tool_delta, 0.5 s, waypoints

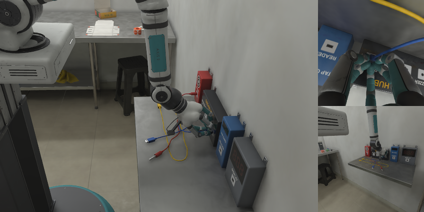R 216 647 829, 75 66 5, 31 -41 86, 7, tips 0 -17 146, 16 4 145, 6 9 142, -5 5 140, -6 -6 140. Camera 1511, 2 55 83, 100 -4 0

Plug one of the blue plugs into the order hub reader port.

R496504506496495500493t500514492i478497487m492488491r507492492l509508493
